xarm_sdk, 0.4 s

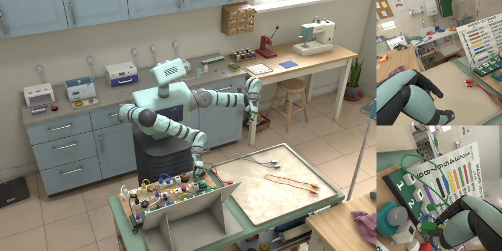R 567 -36 91, 19 -46 -86, 96 -11 27, 3, tips 13 28 104, 14 49 106, 6 37 53. L 430 334 243, 0 -51 -86, -100 0 0, 16, tips 13 -19 105, 12 -59 105, 5 -36 62. Base. Camera 1845 -609 1320, -77 33 -55, 41 91 -2
right.set_servo_cartesian([566.9, -36.5, 90.5, 162.8, 25.1, 76.1])
right.set_gripper_position(32)
right.move_thumb(13.1, 27.7, 104.1)
right.move_index(13.8, 49.2, 105.6)
right.move_middle(5.8, 37.5, 53.1)
left.set_servo_cartesian([429.9, 333.6, 242.8, -179.9, -30.4, -89.9])
left.set_gripper_position(167)
left.move_thumb(12.7, -19.4, 104.7)
left.move_index(12.5, -59.4, 105.4)
left.move_middle(5.1, -36.2, 62.0)
base.move(0.0, 0.0, 0.0)

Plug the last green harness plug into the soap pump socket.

right.set_servo_cartesian([566.4, -36.9, 86.0, 162.8, 25.1, 76.1])
right.set_gripper_position(0)
right.move_thumb(12.9, 33.0, 102.2)
right.move_index(14.8, 42.2, 103.6)
right.move_middle(5.7, 37.5, 53.2)
left.set_servo_cartesian([429.7, 333.3, 242.9, -179.9, -30.5, -89.9])
left.set_gripper_position(169)
left.move_thumb(12.8, -19.3, 104.7)
left.move_index(12.4, -59.1, 105.6)
left.move_middle(4.9, -36.5, 62.1)
base.move(0.0, -0.1, 0.0)
